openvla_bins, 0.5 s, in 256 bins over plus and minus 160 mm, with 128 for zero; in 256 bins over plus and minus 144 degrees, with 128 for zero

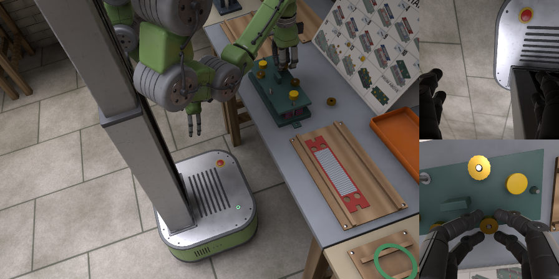R 238 -244 1047, 15 61 78, -17 -76 62, 14, tips 18 -15 147, 18 15 147, -18 14 147, -18 -15 147. L -86 -85 1454, -12 57 81, 30 80 -52, 126, tips 18 74 147, 18 -74 147, -18 -74 147, -18 74 147. Base. Camera 1601, -15 -60 -78

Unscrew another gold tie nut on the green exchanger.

128 131 131 136 162 171 7 128 133 128 128 123 128 128 124 128 128 132 128 128 128 128 128 128 128 255 128 128 128 128 128 128 128 128 128 128 128 128 128 128 128
